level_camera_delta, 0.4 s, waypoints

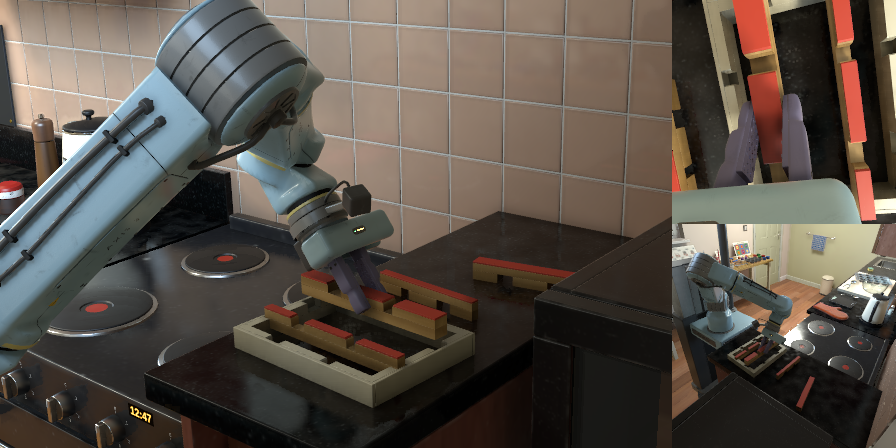R 11 428 1034, 44 78 -45, -71 0 -70, 19. Camera 1471, -1 31 95, 100 4 0

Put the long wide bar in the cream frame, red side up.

R500511500500500500481
